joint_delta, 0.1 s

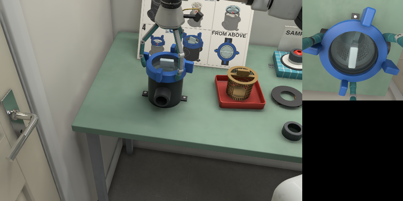R joints 109 13 -93 74 100 -92 -67, 701 -1 935, 0 1 -100, -60 80 1, 124, tips 0 -67 199, 59 37 200, -60 36 199. Torso joints 249. Camera -50 334 1518, 70 -26 -67, -34 -94 1

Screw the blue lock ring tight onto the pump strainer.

R509502486503516511823485t500547496i437463487m563464487
